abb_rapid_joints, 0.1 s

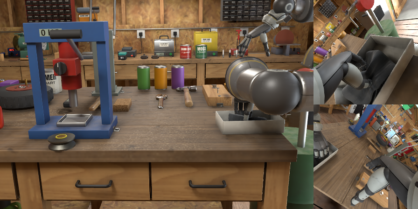R joints 89 136 -26 139 122 -59 21, 435 -347 225, 0 0 -100, 100 0 0, 81, tips 13 -10 103, 18 89 104, 3 90 105, -11 90 102, -24 88 86. L joints 126 16 -94 112 99 -50 -14, 500 -139 23, 0 0 -100, 29 96 0, 23, tips 8 -21 104, 18 -54 104, 5 -58 105, -11 -56 102, -24 -57 92. Torso joints 117. Camera 755 914 368, 5 -96 -26, -100 -4 -2
T_ROB_R: MoveAbsJ [88.9,136.4,-25.6,138.6,121.9,-58.5,21.3], vmax, fine, tool0;
T_ROB_R: g_MoveTo 80.6;
T_ROB_R: Set_thumb [12.5,-10.3,103.3];
T_ROB_R: Set_index [17.8,89.0,104.3];
T_ROB_R: Set_middle [3.3,89.6,105.3];
T_ROB_R: Set_ring [-10.6,89.9,102.2];
T_ROB_R: Set_little [-23.7,87.8,85.8];
T_ROB_L: MoveAbsJ [126.5,16.2,-93.5,112.4,99.0,-50.1,-13.6], vmax, fine, tool0;
T_ROB_L: g_MoveTo 22.6;
T_ROB_L: Set_thumb [7.7,-20.9,104.2];
T_ROB_L: Set_index [17.7,-54.5,104.0];
T_ROB_L: Set_middle [4.6,-57.6,105.1];
T_ROB_L: Set_ring [-10.9,-55.7,102.0];
T_ROB_L: Set_little [-23.6,-56.8,92.1];
Set_torso [116.9];

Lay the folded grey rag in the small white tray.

T_ROB_R: MoveAbsJ [88.9,136.4,-25.7,138.5,121.9,-58.5,21.3], vmax, fine, tool0;
T_ROB_L: MoveAbsJ [128.0,16.7,-95.1,115.0,92.9,-47.7,-2.3], vmax, fine, tool0;
T_ROB_L: g_MoveTo 35.4;
T_ROB_L: Set_thumb [10.2,-13.7,103.7];
T_ROB_L: Set_index [17.7,-62.4,104.5];
T_ROB_L: Set_middle [4.0,-65.7,105.5];
T_ROB_L: Set_ring [-10.9,-60.1,102.0];
T_ROB_L: Set_little [-23.6,-62.0,92.1];
